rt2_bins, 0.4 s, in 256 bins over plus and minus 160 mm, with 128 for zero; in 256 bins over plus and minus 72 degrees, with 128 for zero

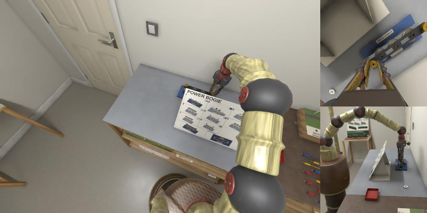R 682 340 117, 0 0 -100, 26 97 0, 24. Base. Camera 29 242 885, 36 33 -87, 68 -73 0

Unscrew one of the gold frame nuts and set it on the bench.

0 128 128 132 128 128 153 225 128 128 128
